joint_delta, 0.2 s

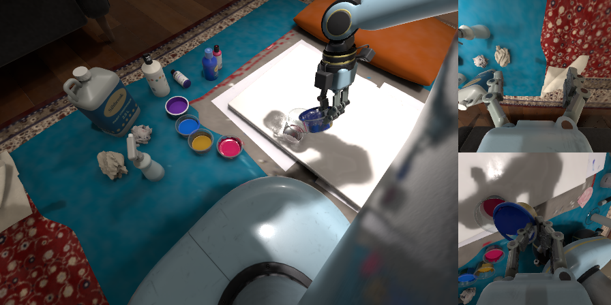R joints -17 51 104 54 -77 -67, 164 -449 231, -40 11 -91, -88 24 41, 3. L joints 40 0 99 0 -114 0, 538 242 345, -5 0 -100, 0 100 0, 104. Torso joints 13. Head -46 65. Camera 144 -44 666, 29 -30 -91, -72 -70 0

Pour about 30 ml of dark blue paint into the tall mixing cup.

R518491491500471494497 E500500
